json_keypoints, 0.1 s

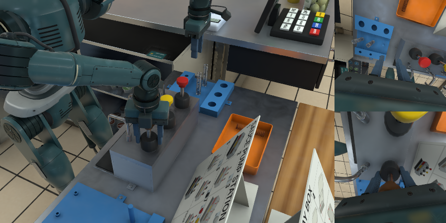R 455 -100 956, 1 -2 -100, 93 36 0, 51. L 451 243 1061, 0 -1 -100, 3 -100 1, 34. Base. Camera 790 -630 1567, -36 69 -63, 89 45 -1
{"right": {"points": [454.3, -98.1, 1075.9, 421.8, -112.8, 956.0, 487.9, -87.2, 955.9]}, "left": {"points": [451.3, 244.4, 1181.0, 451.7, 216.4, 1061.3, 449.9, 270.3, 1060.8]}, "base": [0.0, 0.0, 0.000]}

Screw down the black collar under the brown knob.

{"right": {"points": [452.5, -98.1, 1076.9, 416.2, -119.2, 956.6, 492.2, -79.3, 957.3]}, "left": {"points": [451.2, 244.4, 1181.0, 451.7, 216.4, 1061.3, 449.8, 270.2, 1060.8]}, "base": [0.0, -0.1, 0.000]}
